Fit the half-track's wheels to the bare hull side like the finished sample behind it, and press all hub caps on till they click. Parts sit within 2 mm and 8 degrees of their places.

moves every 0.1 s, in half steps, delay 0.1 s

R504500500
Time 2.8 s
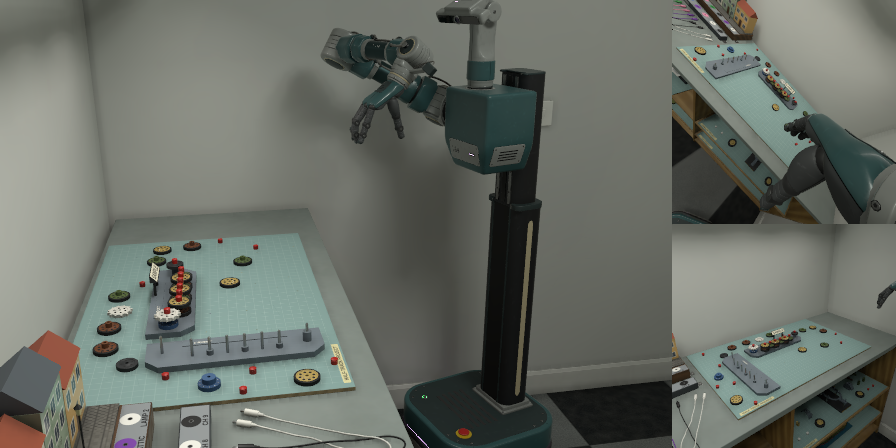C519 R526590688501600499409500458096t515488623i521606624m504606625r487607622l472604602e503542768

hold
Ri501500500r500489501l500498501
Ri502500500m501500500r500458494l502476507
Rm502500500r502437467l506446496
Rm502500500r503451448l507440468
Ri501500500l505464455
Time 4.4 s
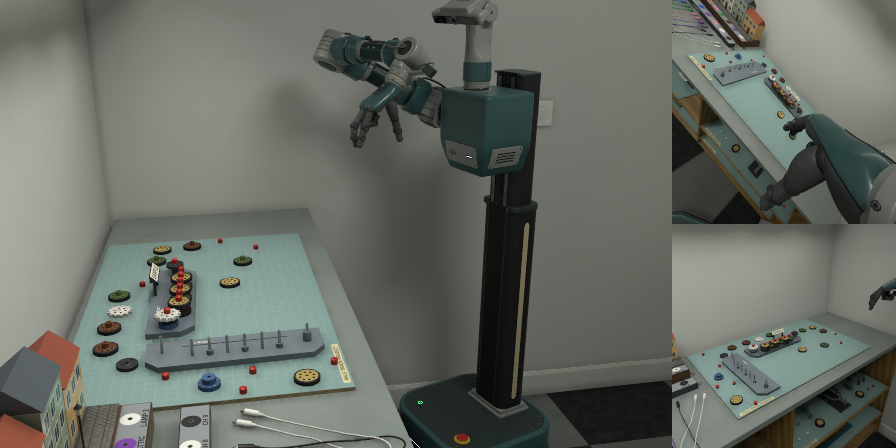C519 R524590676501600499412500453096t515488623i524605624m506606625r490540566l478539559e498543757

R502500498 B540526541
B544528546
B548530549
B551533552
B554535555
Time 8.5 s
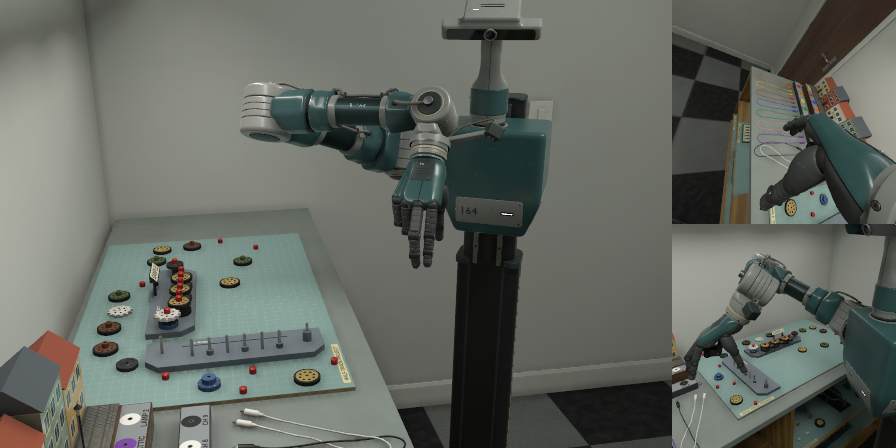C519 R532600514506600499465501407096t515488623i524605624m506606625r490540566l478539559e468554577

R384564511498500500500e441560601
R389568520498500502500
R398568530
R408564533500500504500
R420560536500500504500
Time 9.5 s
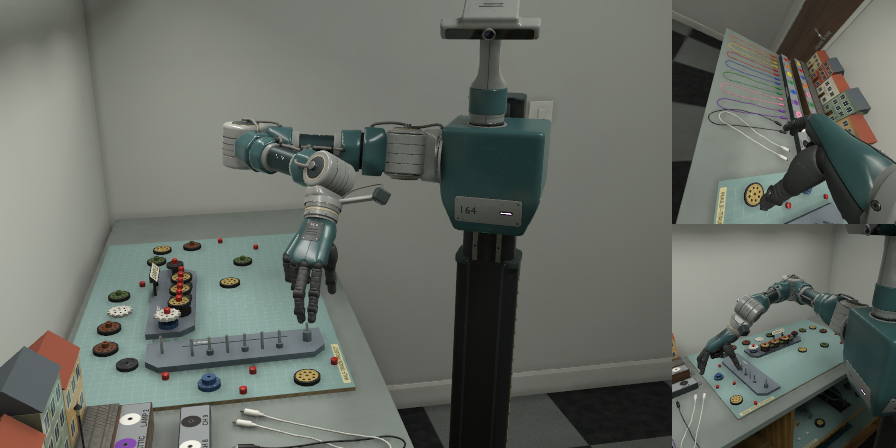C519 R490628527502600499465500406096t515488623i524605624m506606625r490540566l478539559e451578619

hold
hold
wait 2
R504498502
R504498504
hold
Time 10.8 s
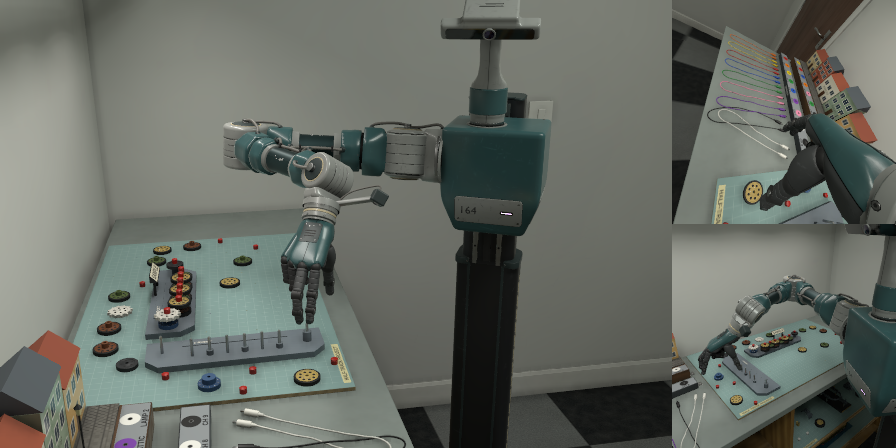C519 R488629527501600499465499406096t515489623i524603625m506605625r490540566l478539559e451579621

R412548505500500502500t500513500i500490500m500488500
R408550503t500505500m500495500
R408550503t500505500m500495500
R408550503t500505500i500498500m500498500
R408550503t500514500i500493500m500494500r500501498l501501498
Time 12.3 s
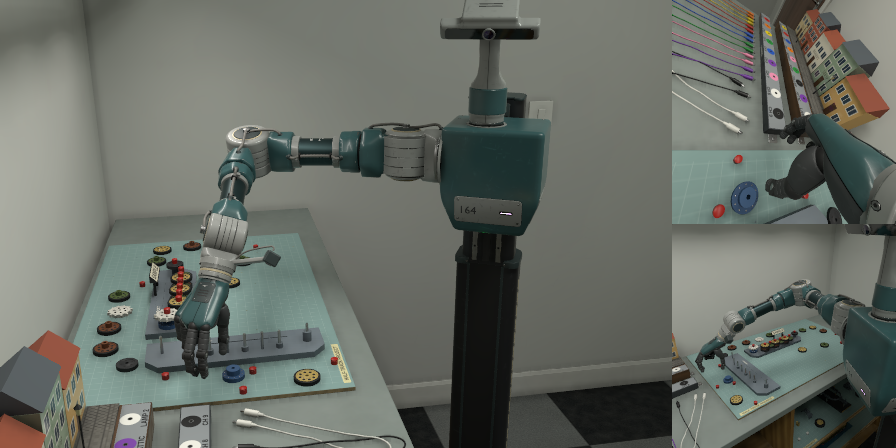C519 R442656528500600500465500406065t515507624i524587626m506587625r490540566l479539559e452585631

R525506540500514500500t500505500i500496500m500495500
R534508558500520500500t500505500i500496500
R536510557500522502500t500505500i500495500m500495500
R530514548500518500500t500504500i500495500m500496500
R522514532500512500500t500504500i500498500r500500499
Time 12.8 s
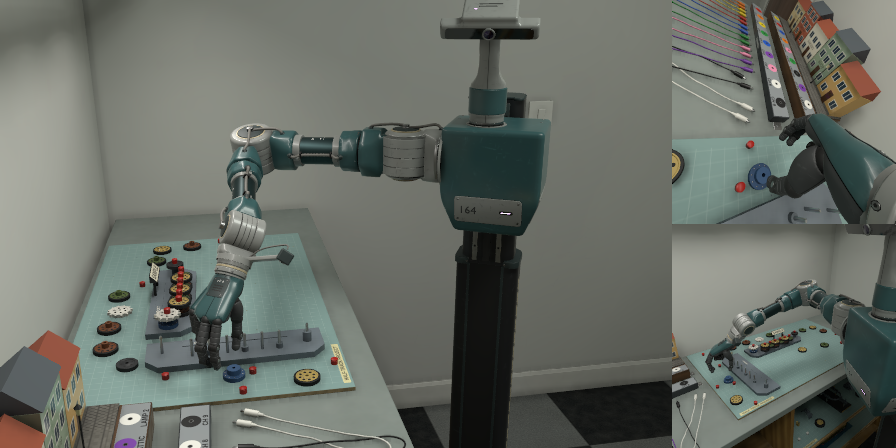C519 R447657538500600500454500411055t515512624i524582626m506582625r490540566l479539559e454585639

R511510519502506500500t501517498i499492499m500492498r500500497l500500498
Rt500502500i500498500m500498500r499500500l501500500
Rt499496500i500501500m500501500r500500501l500500501
hold
hold
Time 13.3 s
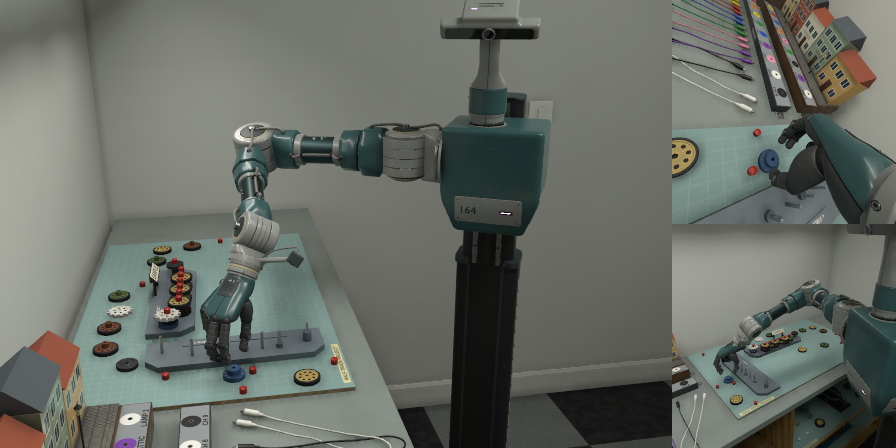C519 R450659542500600500449500414044t515518624i523577625m506577625r490540566l479539559e454586642

R502518498t500497500i500502500m500502500
R500538498
R500546498
R502538500
R502528502
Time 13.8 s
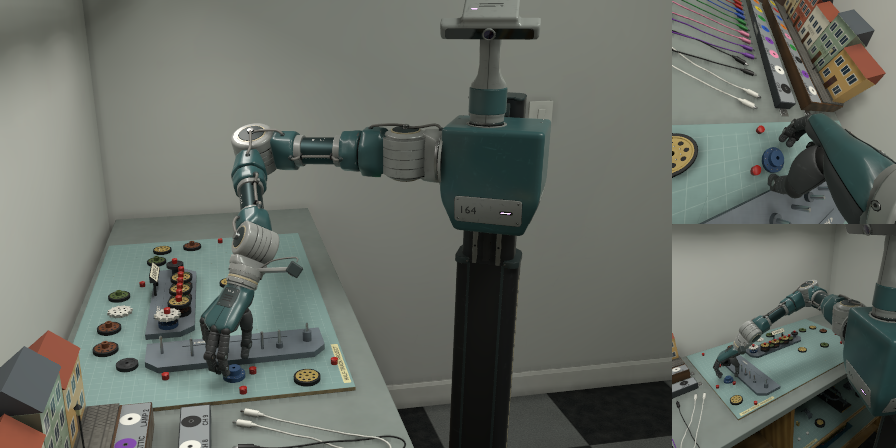C519 R449665542500600501450500414052t515513624i523580625m506580625r490540566l479539560e454586640

R502518502
hold
R504502500
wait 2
Rt501504500i501498500m500498500
Rt501509500i501492500m500492500
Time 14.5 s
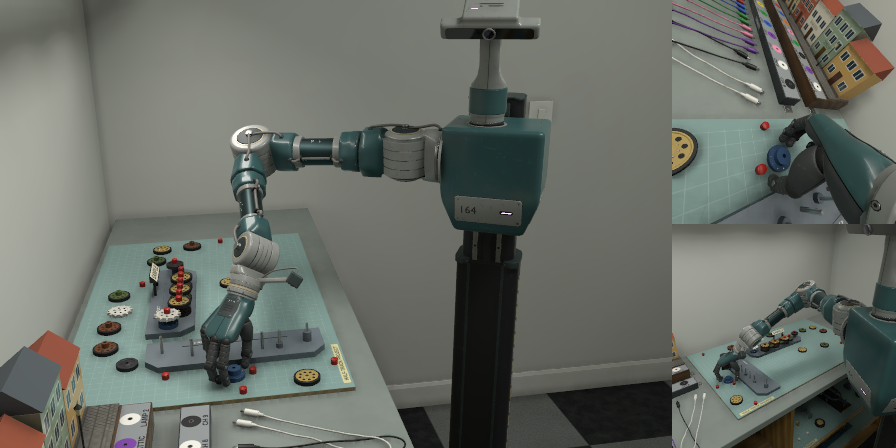C519 R449669542500600500450500414052t514513624i523580625m506580625r490540566l479539560e453587638

Rt501502500i500498500m500498500
Rt501507500i499498500m500499500r500500498l500500499
Rt501507500i499498500m500499500r500500497l501500497
hold
Rt501506499i500497500r500500497l501500497
Rt500506499i500497500m500498500r500500497
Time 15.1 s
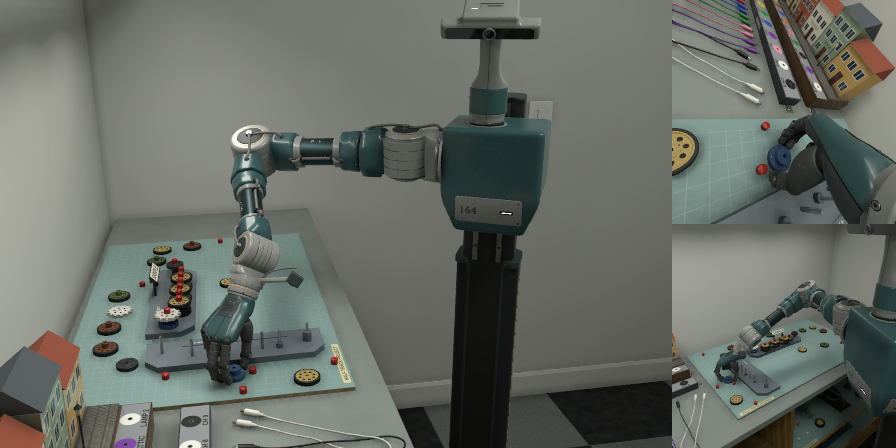C519 R450669542500600501450500414041t515519625i523575625m506574625r490540564l479539557e453587638

Rt500505499m500498500l500500498
Rt500504500i500498500m500498500r500501498l500501498
R502486504t500505500i500498500m500498500
R500460504i500497499
R487438509m500497499r499501499
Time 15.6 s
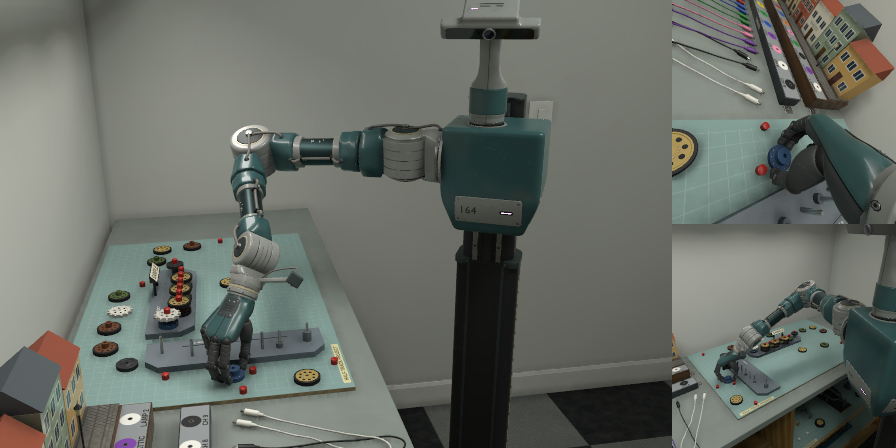C519 R449669542500600501450500414035t515523624i523573626m506573625r491541560l479540554e453587639

R465432519t500503499r499501500
R438438533i500498500
R419448540t501504499m500498500l500500501
R405462545
R401480547e512506531
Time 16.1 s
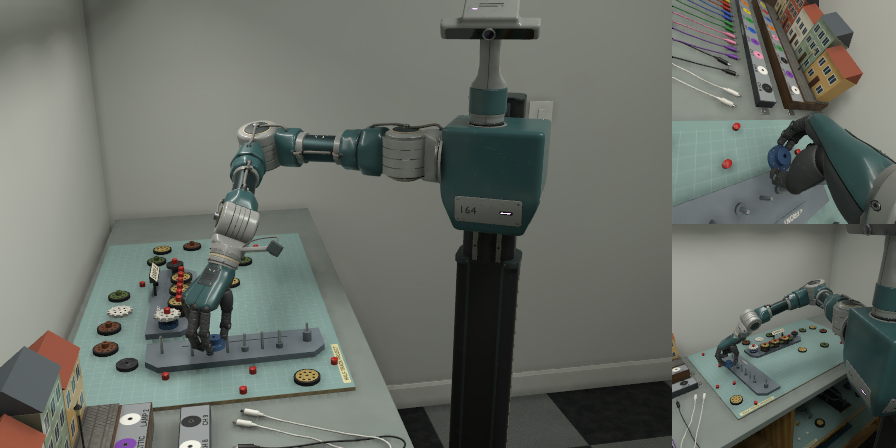C519 R438654547500600501450500414035t515522624i524572625m506572625r490542560l479540554e456585648

R403492547
R413498543t500505499i500497500
R432504533t500506499m500497499l501500499
R459518521r500500499
R483520511
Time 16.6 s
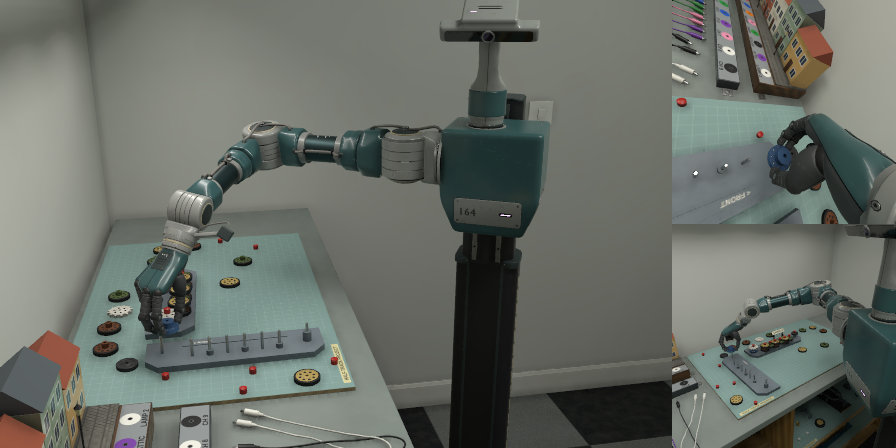C519 R415652558500600501449501414035t516523624i524572626m506572625r490542560l479540555e458586653

R496512504t500504500m500498500
hold
Rr500500501l500500501
Ri499498499
hold
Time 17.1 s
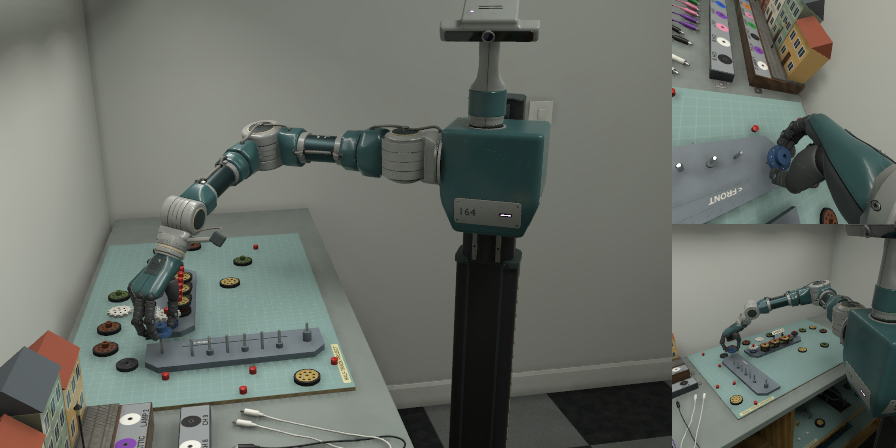C519 R412655559500600501450501414035t516522625i524572626m506572626r490542560l479540554e458586652

R502500500
R502502500
R502508500
R502512502
hold
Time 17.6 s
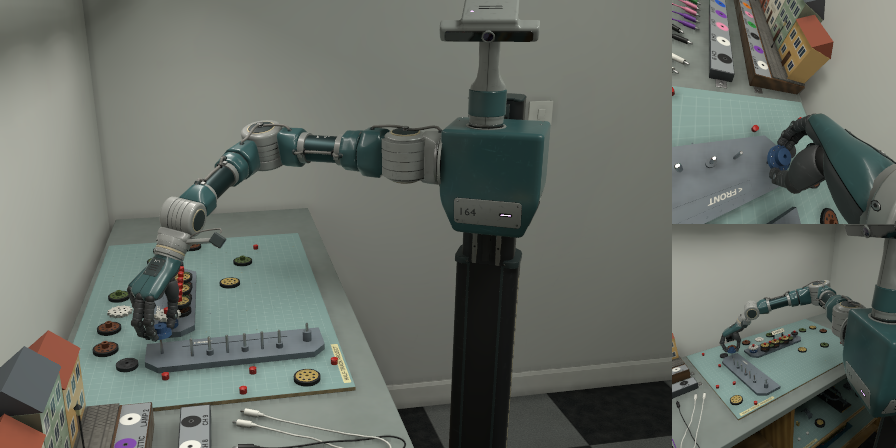C519 R412656559500600501450501414035t516522625i523572625m506572626r490542560l478540555e458586652

hold
R504498500
hold
hold
hold
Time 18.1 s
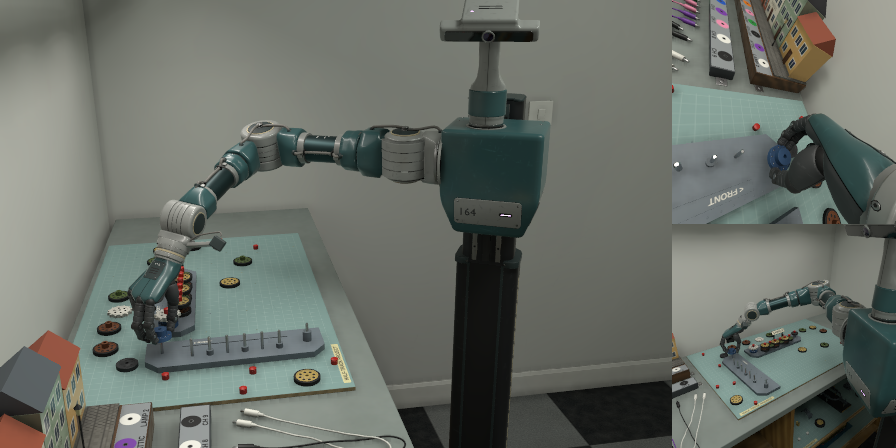C519 R412657559500600501450501414035t516522625i523572625m506572626r490542560l478540555e458586652

R502510500
R502524500
R502534502
R502532502
R502526502
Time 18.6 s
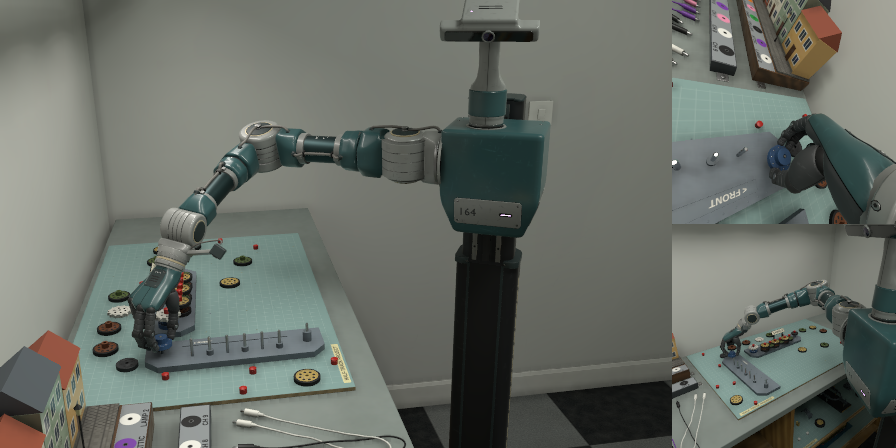C519 R412662559500600501450501414035t516522625i523572625m506572626r490542560l478540555e457586650

R504516502
R504506502
hold
hold
R502500500t500503499i500499500
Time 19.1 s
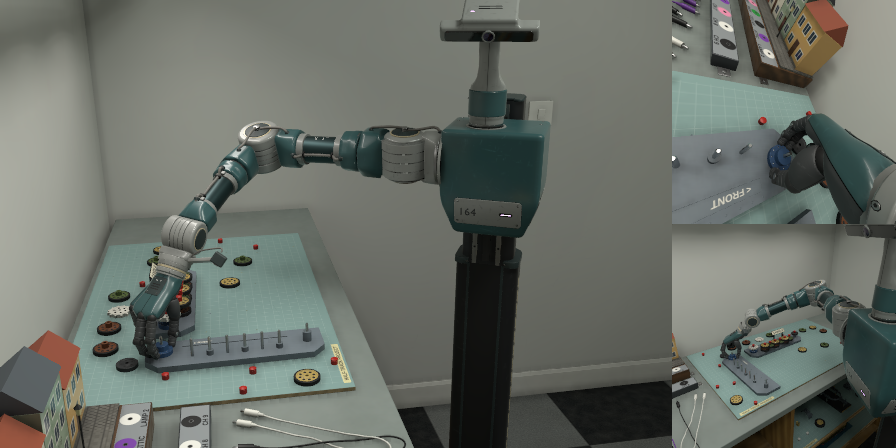C519 R412665559500600501450501414035t516522625i523572625m506572626r490542560l478540555e457586649

Rt500501500m500499500
Rt500499500i500501500m500501500
R504498502t500499500m500502500
R504496502t500498500i500502500m500503500
R504490502t500497500i500503500m500503500
R504468500t500493500i500506500m500505500r500500501l500500501
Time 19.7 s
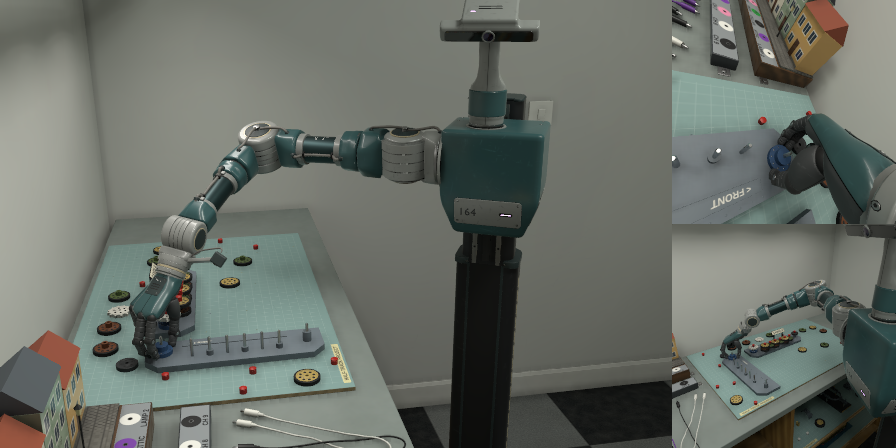C519 R412665559500600501450501414039t516520625i524574625m506575626r490542560l478540555e457586649

R504444500t500491500i500509500m500508500r500499503l500499502
R500432502i500506500r500498503l501499503
R492438505t499496500r500499503l501499503
R475464510r500500502
R451490516r500500502l500500502
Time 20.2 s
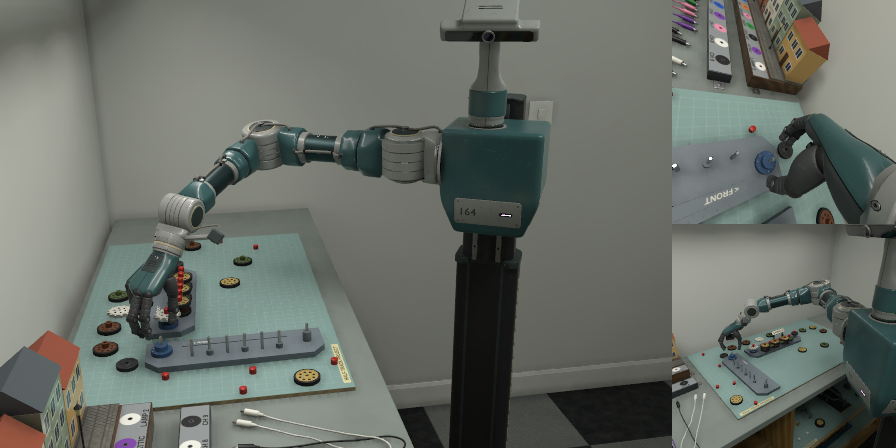C519 R411653559500600501450501414057t515511625i524582625m506583626r490540564l479539558e458585652

R426508524
R412516527r500500501
R408520529
R412520527
R430518523
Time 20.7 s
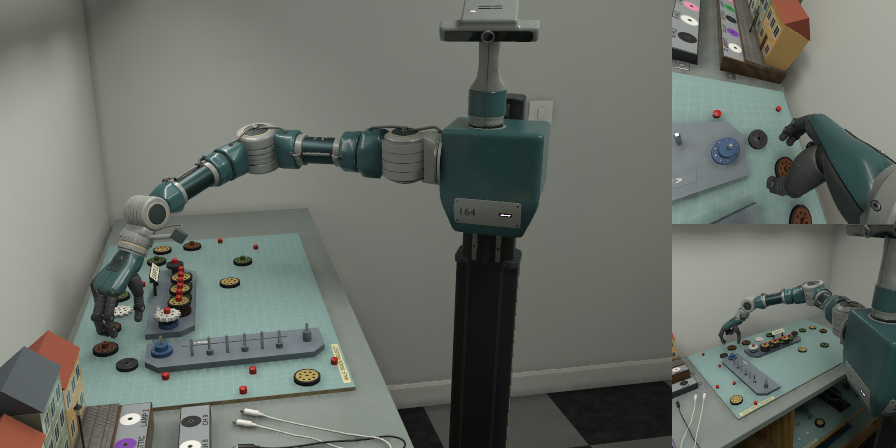C519 R391656565500600501450501414057t515510625i524582625m506583626r490540566l479539560e456586646

R451518518
R477512510
hold
hold
hold
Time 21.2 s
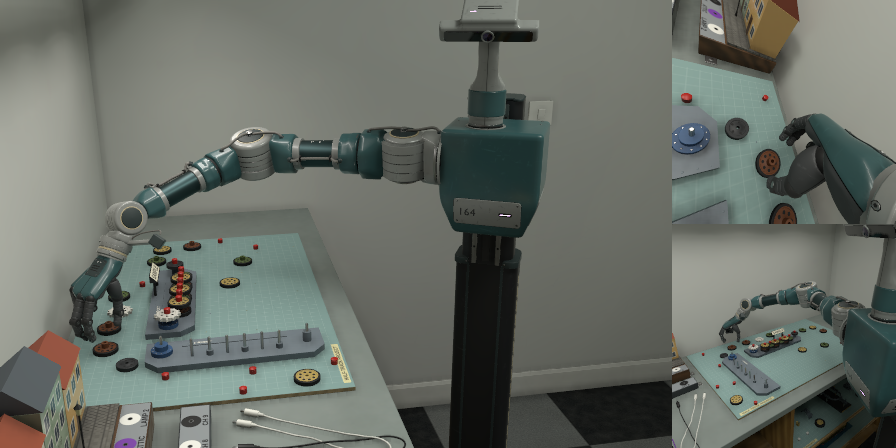C519 R381660568500600501450501414057t515510625i524582625m506583626r490540566l479539560e453587639

hold
R502516502
R500536502
R502544502
R502538502
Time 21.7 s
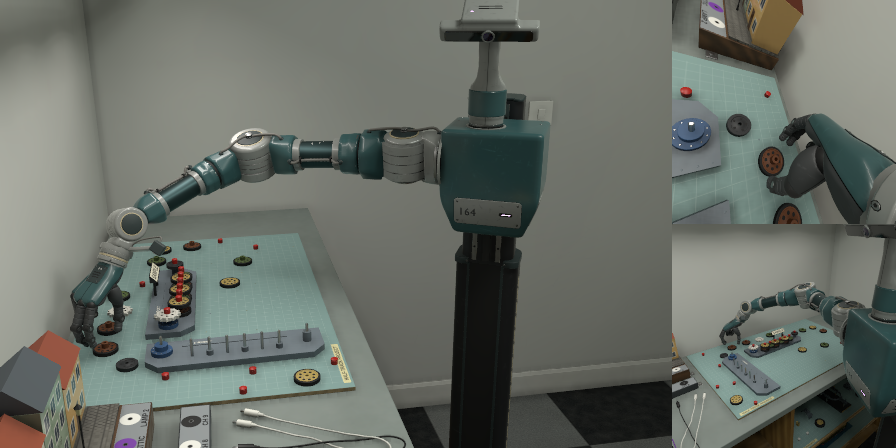C519 R381664568500600501450501414057t515510625i524582625m506583626r490540566l479539560e453588637

R504526502
R504516502
hold
R504500502
hold
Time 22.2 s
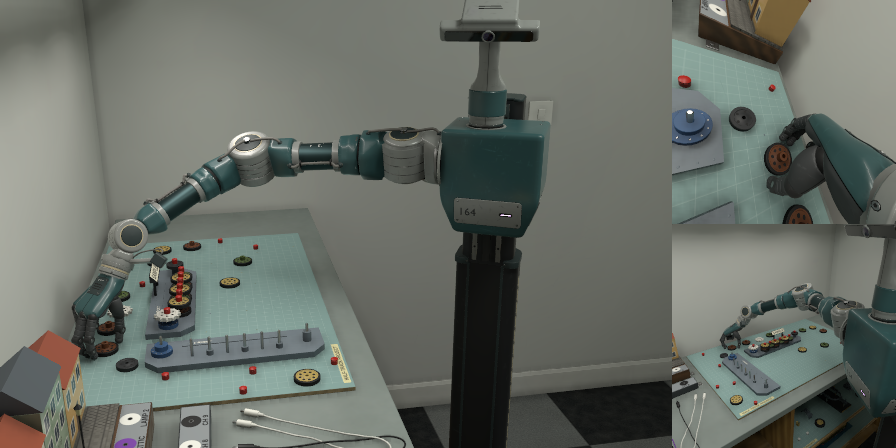C519 R381669568500600501450501414057t515510625i524582625m506583625r490540566l479539560e453590635

hold
Rt500505500i500495500m500495500
Rt500510500
Ri500495500m500495500
Rt500504500i500495500m500495500
Rt500504499m500495500
Rt500502499i500499500m500499500
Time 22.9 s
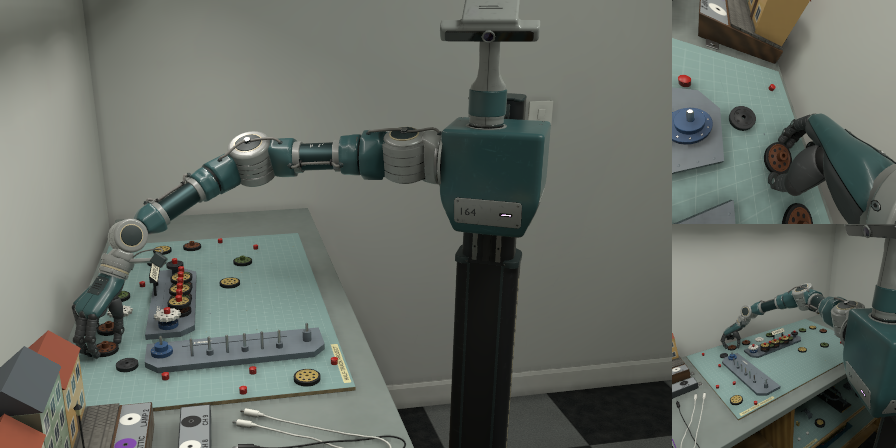C519 R381669569500600501450501414046t515516625i524577625m506577625r490540566l479539560e453590635

Rt501507499r500500498l500500498
Rr500500497l501500497
Rt501507500i500498500m500498500r500500497
Ri500497500r500500497l501501497
hold
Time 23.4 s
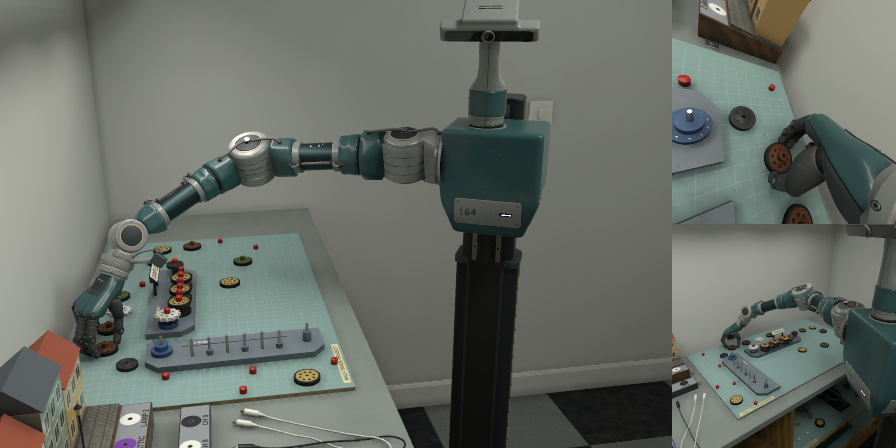C519 R381669569500600501450501414045t515517624i524577625m506576625r490540563l479539557e453590635

Rt500506499r500501497l500500498
Rl500501498
R506496500
R506476500
R512452499
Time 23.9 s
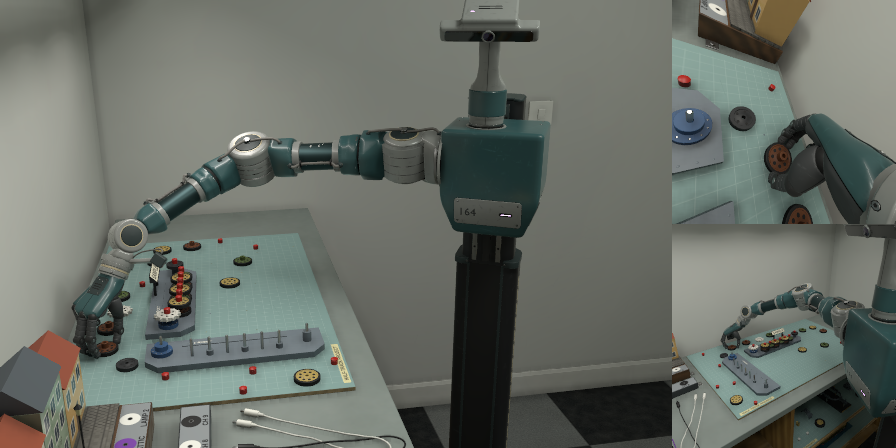C519 R381669568500600501450501414044t515517624i524576625m506576626r490541559l479541554e453590635

R530438496
R553442490
R577450482
R595456477
R604464472
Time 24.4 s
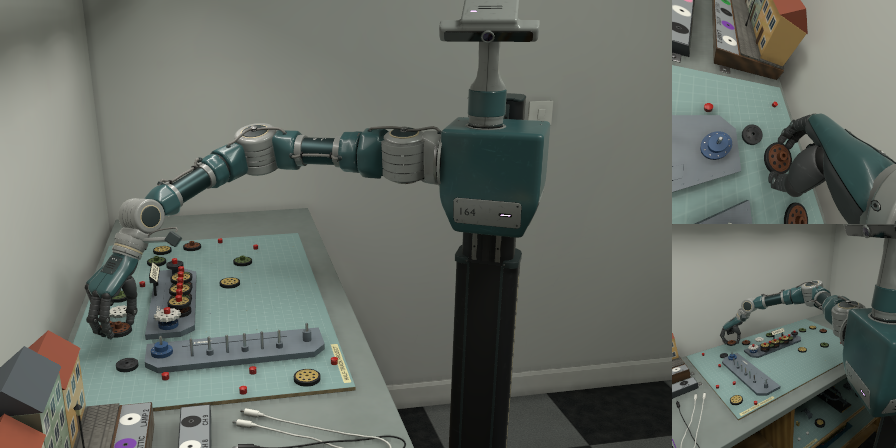C519 R392656566499600501450501414044t515517624i524576625m506576626r490541559l479541554e455586645

R606474474
R606486474
R606494474
R597498477
R581502482
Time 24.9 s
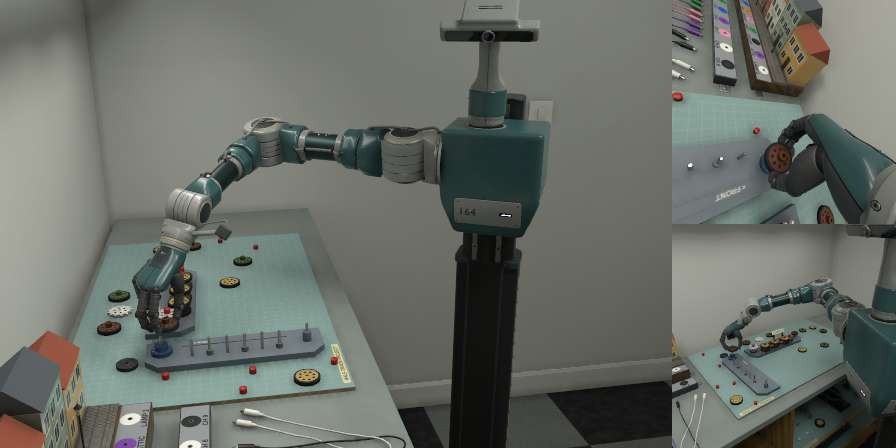C519 R415652559499600501450500414044t515517624i524576625m506576626r490541559l479541554e459584654

R553512488
R532522494
R516520497
hold
hold
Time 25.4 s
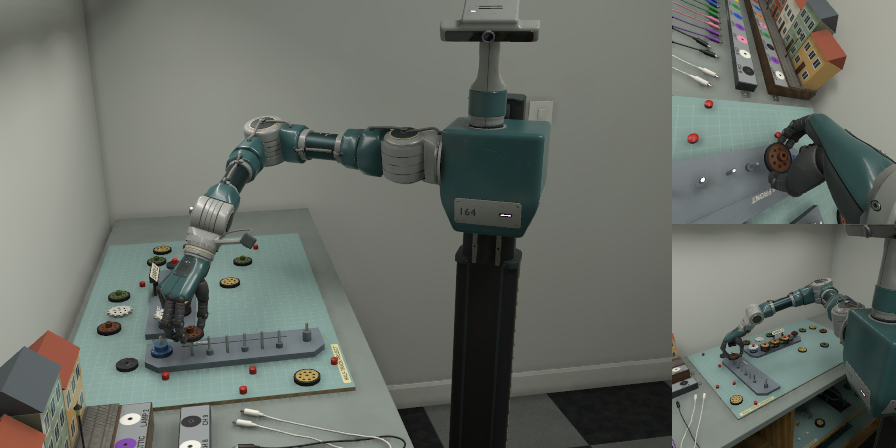C519 R427655556499600501450501414044t515517624i524576625m506576626r490541559l479541554e459584654

hold
R502498502496500502500
R502502502494500502500
R502508504
R502512502
hold
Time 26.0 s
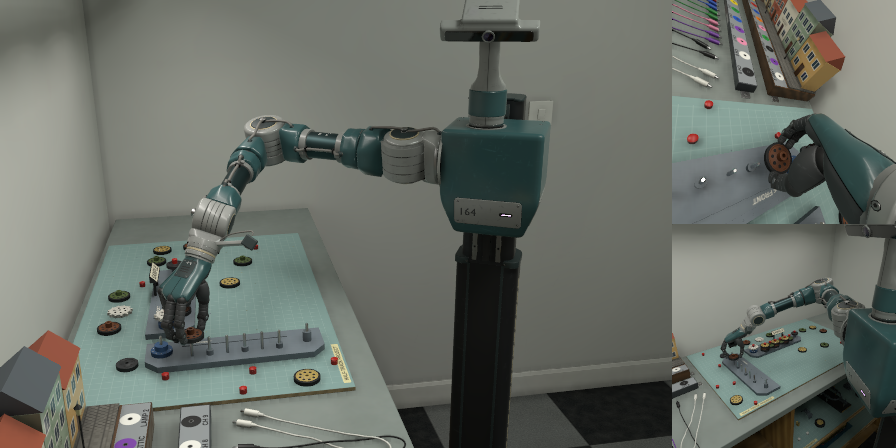C519 R427656557499600498450498414044t515517624i524576625m506576626r490541559l479541554e459583655

hold
Rt501506500i499496500m500497499r500501499
hold
hold
R502512502
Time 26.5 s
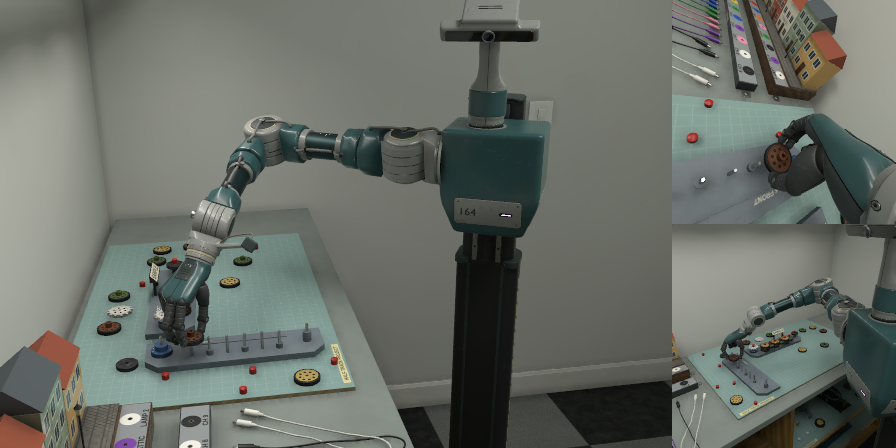C519 R427657556499600498450498414044t515516625i524576626m506576625r490542559l479541553e459584655

R502526502
R504536502
R504534502
R504526502
R504516502
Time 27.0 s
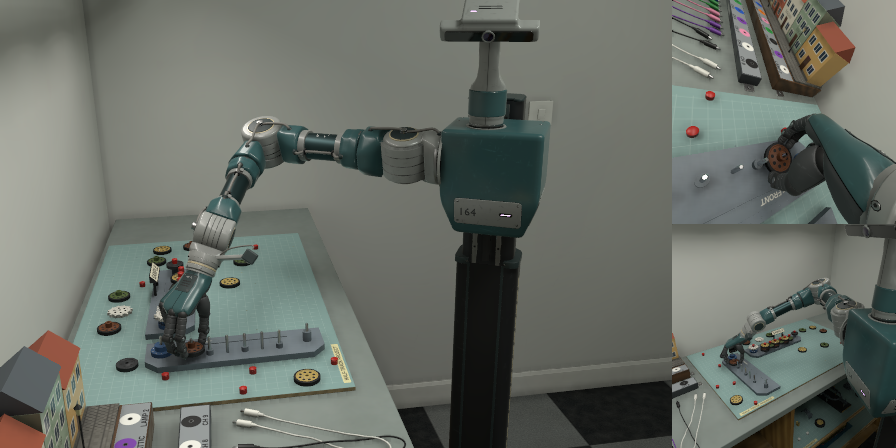C519 R427664557499600498450498414044t515517625i524576626m506576625r490542559l479541553e458584653

R502506502
hold
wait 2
R504502500t500503500i500498500m500499500
Rt499500500i500500501m500500501
Rt500499500i500501500m500501500
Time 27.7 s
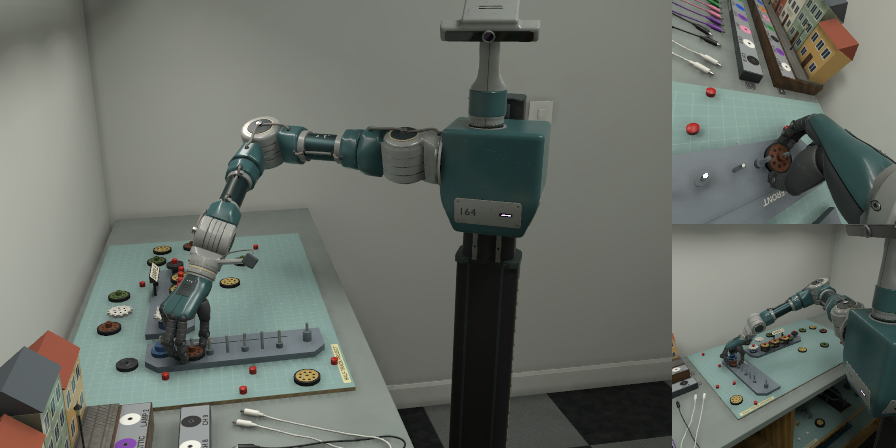C519 R427665557499600498450498414044t516517625i524576626m506576625r490542559l479541553e458584652

R502500502t500498500i500502500m500502500
R502498502t501497500i500502499m500502499
R502492502t500496500i500503500m500503500
R504468500t500493500i500505500m500505500r500500502l500500502
R502440500t500496500i500504500m500504500r500499505
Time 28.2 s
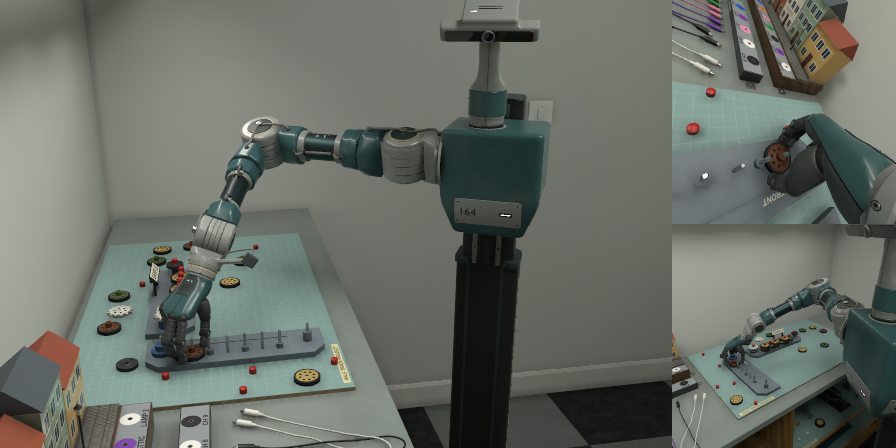C519 R427665557499600499450498414052t516513625i524580626m506580626r490542559l479541554e458584652

R498430504t500498500
R489440513r500499504l500500502
R466462527
R443482540t500501500r500500502
R422496556l500500501
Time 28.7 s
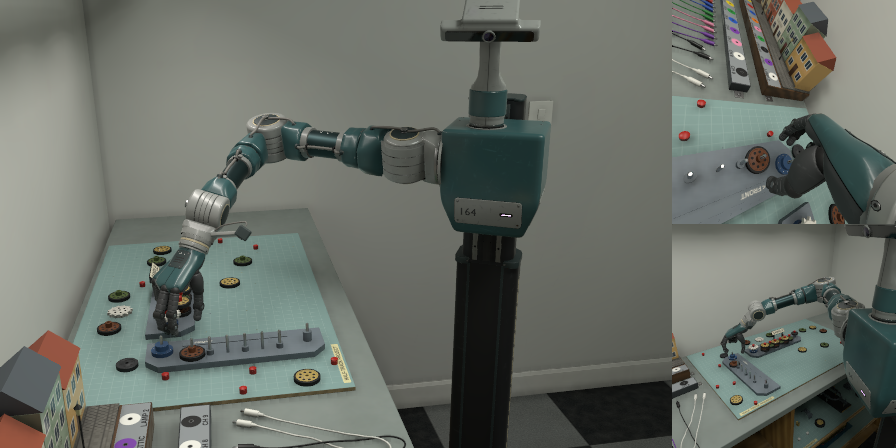C519 R422652560499600499450498414058t515510625i524583626m506583625r491540565l478541557e460582657

R410500563502500500500l501498503e503504508
R407502565e500510502
R407506565l500499501
R407512565502500500500
R409516565
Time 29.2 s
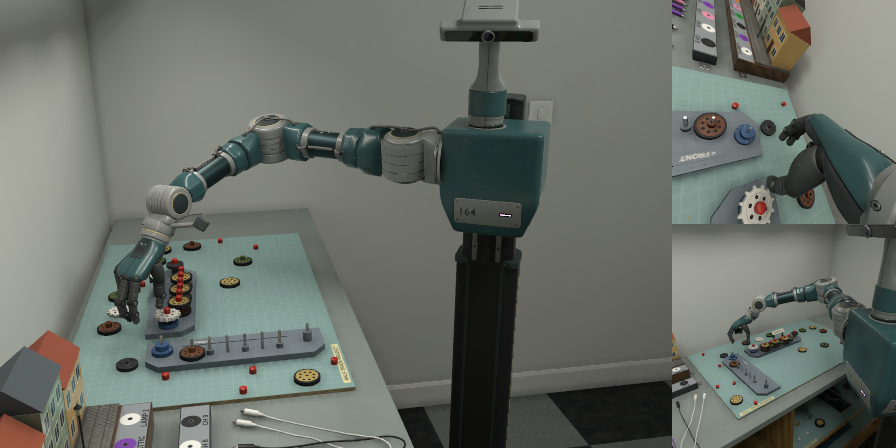C519 R399653576499600500450499414057t515511625i524583626m506583625r491540566l479539559e461583659

R410518561
R416520560
R433520547
R454518533502500502500
R477510518
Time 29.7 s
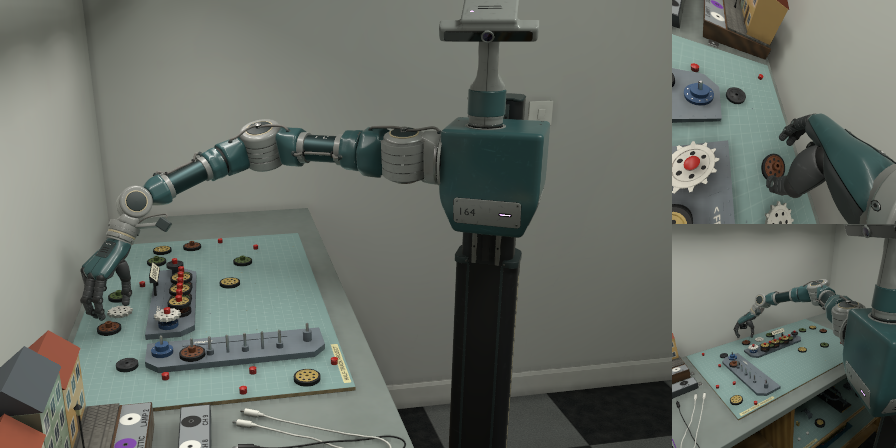C519 R379658590500600500450501414057t515511625i524583626m506583625r491540566l478539559e458585651

hold
hold
R506498500
hold
hold
hold
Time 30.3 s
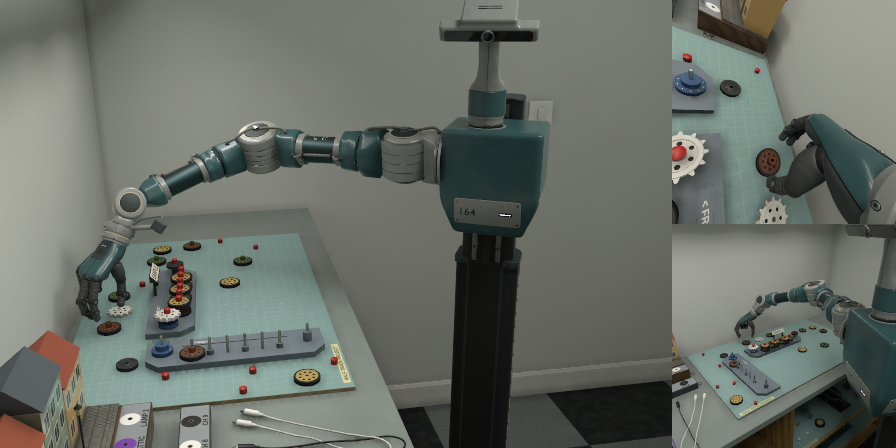C519 R377659591500600501450501414057t515511625i524583626m506583625r491540566l478539559e456586648

hold
R506496500
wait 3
R502516502
R500536502
R500544500
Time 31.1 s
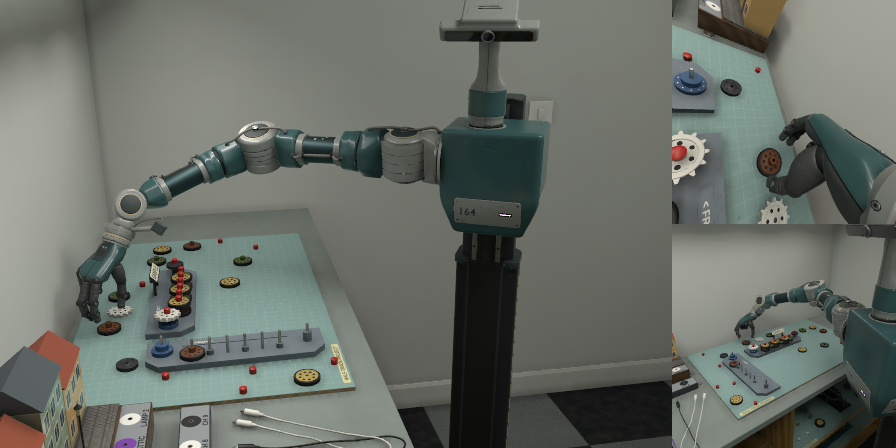C519 R377661591500600501450501414057t515511625i524583626m506583625r491540566l478539559e456586648

R502538500
R504526500
R504516502
hold
hold
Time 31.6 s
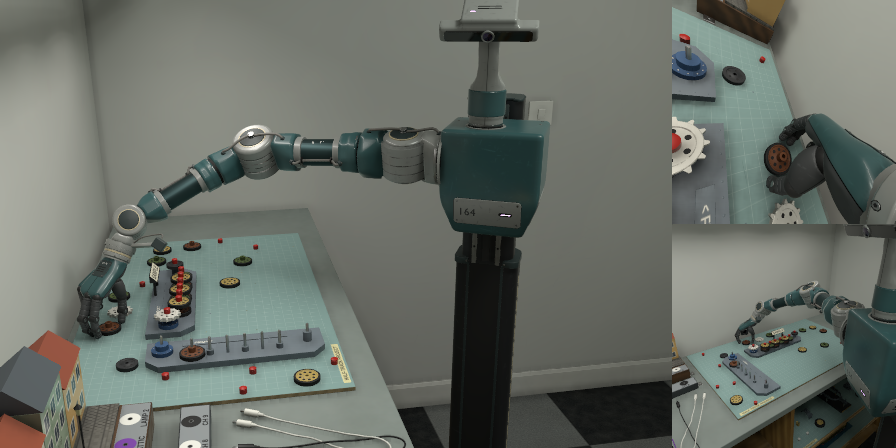C519 R376669591500600501450501414057t515511625i524583626m506583625r491540566l478539559e455588644

hold
Rt500502500i500499500m500497500
Rt500508500i500493500m500492500
Rt500510500i500490500m500495500
Rt500504500i500494500m500495500
Rt500504500i500495500m500496500
Rt500503499i500497499m500498499
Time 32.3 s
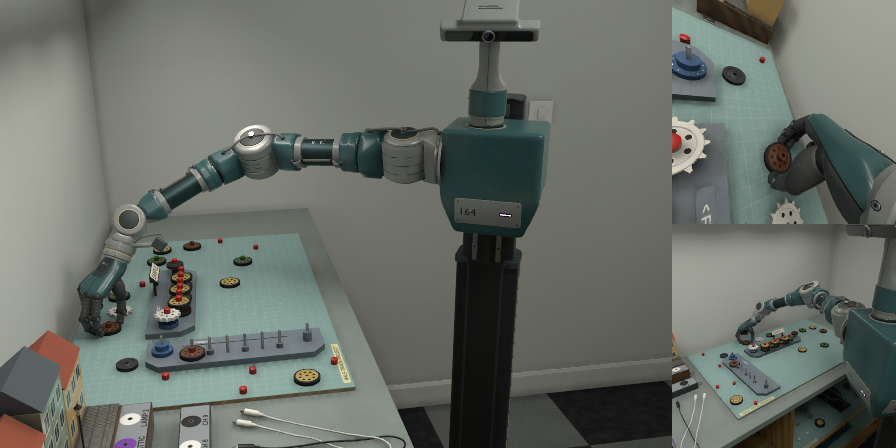C519 R376669591500600501450501414046t515516625i524577626m506577625r491540566l478539559e455588643

Rt500506499i499496499m500499499r499500497l500500498
Rl501500497
Rt500507499i500496500m500498500r500500497
Rr500500497l501501498
hold
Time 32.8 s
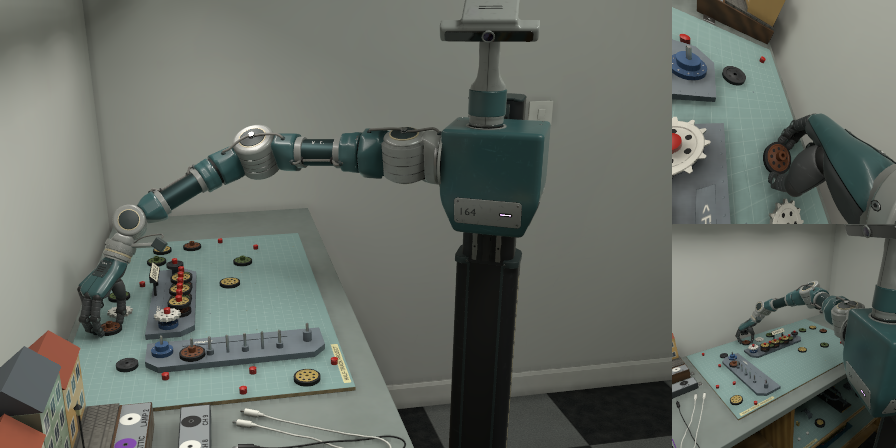C519 R376669591500600501450501414043t515517624i524576626m506575625r490540562l479539556e455588643

Rr500501498l500501498
R506486500
R508462499
R521442492r500501499l500500499
R545438483500498500500
R570442471500496500500
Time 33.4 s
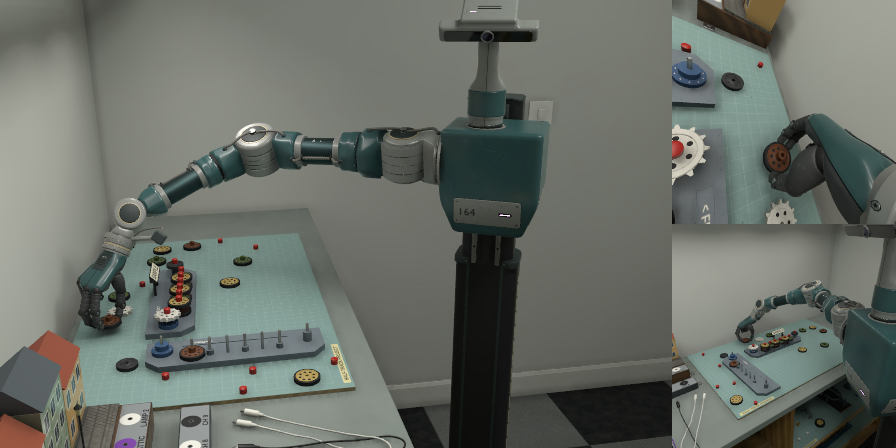C519 R377664590500600501450501414043t515517624i524576626m506575625r490541560l479541554e456586647

R587448461500494500500
R599456457500492500500e522490547
R603464454500492498500e521494539
R605476452498492498500e516498529
R607488452498492498500t502505499i499495499m500498499r500500499
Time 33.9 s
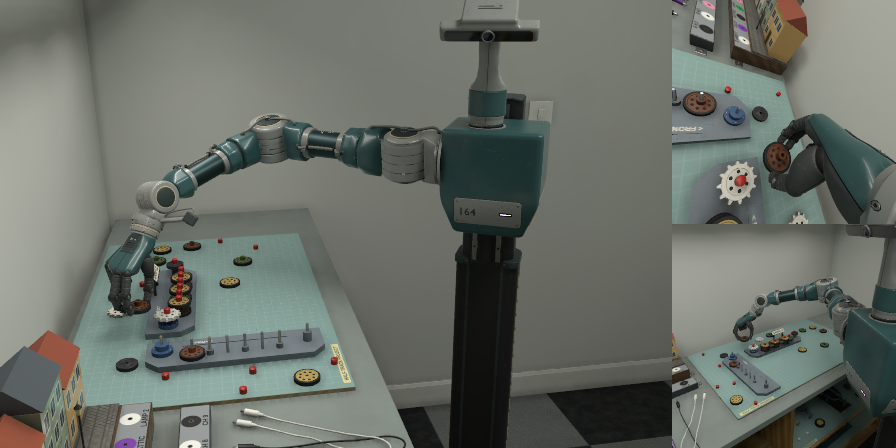C519 R397652581499600502454501411043t515517624i524576626m506575625r490542559l478540553e462583660

R607498452500490500500
R607502452500490500500
R607504452500492498500
R609504452500492498500
R601502454500492500500
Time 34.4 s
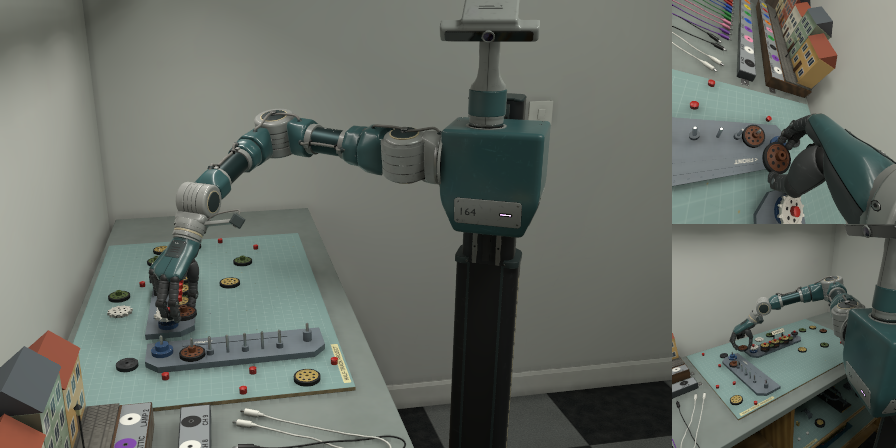C519 R423651569499600501461500408043t516516624i524575626m506574624r490542559l478540553e464581664

R591502459500494500500t500506500i499496499m500499500
R570508469
R545520481500498498500
R523524492
hold
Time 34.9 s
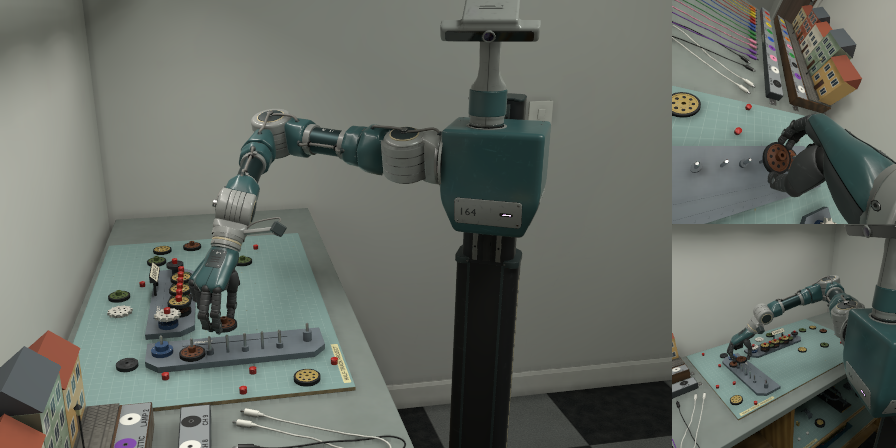C519 R442652560499600501465500406043t516516624i524575625m506574625r490542559l478540553e462581661

hold
R502498500
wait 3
R502500502
R500500502
hold
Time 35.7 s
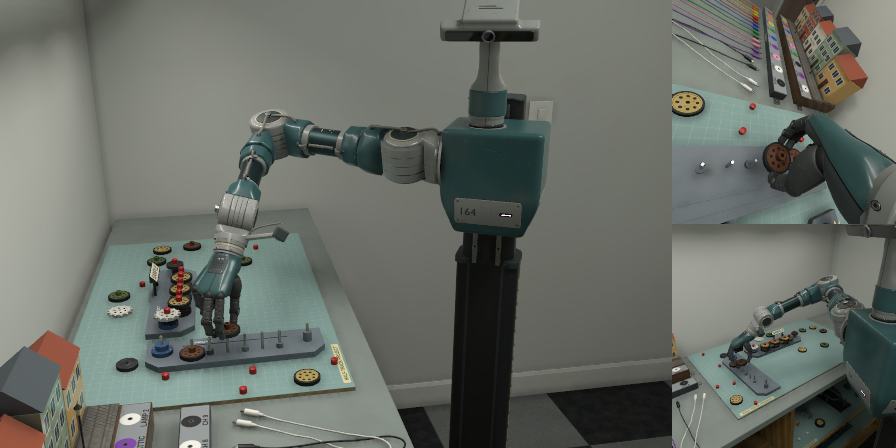C519 R443655559500600501465500406043t516516624i524575625m506574625r490542559l478540553e462581660

Rt499507499
hold
hold
R504502500
R502504500
